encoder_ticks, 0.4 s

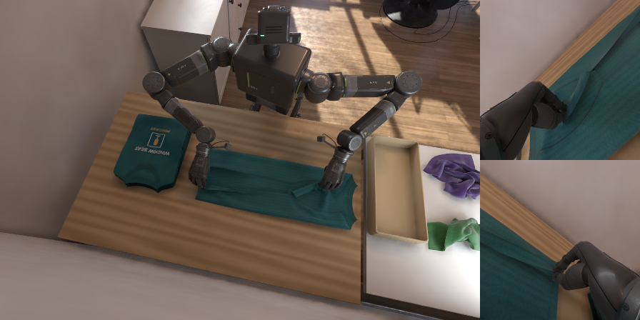R joints 93 36 -101 112 -162 61 -94, 575 -52 34, 39 11 -92, 88 24 40, 0, tips 16 37 125, 21 52 126, 8 50 126, -12 47 122, -28 49 109. L joints 87 118 -96 142 42 -35 52, 339 413 44, 22 1 -97, -97 -6 -23, 0, tips 15 -39 125, 22 -51 126, 4 -47 126, -13 -47 122, -28 -49 110. Torso joints 191. Base. Camera 795 259 1070, -35 -19 -92, -46 89 -1
3106,2456,905,3325,204,2736,983,0,16,37,125,21,52,126,8,50,126,-12,47,122,-28,49,109,3034,3394,960,3661,2530,1648,2635,0,15,-39,125,22,-51,126,4,-47,126,-13,-47,122,-28,-49,110,191,0,0,2048

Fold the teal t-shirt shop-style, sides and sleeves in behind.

3105,2455,904,3323,204,2735,982,0,20,75,104,19,28,115,5,38,119,-12,47,122,-28,49,109,3036,3396,953,3660,2522,1652,2638,0,20,-77,104,18,-28,115,6,-36,119,-13,-48,122,-28,-49,110,191,0,0,2048
